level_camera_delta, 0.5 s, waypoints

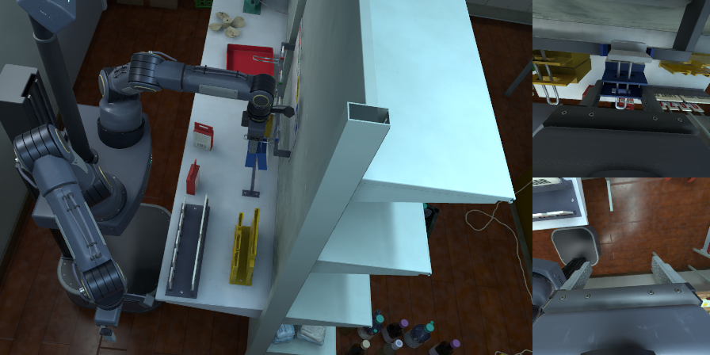R -210 1214 361, 0 100 0, -7 0 -100, 110. L 117 1178 897, 0 100 0, -7 0 -100, 65. Base. Camera 1436, 11 83 54, 99 -13 0

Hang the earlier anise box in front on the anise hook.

R500500500 L509501500500500500499 B500500500
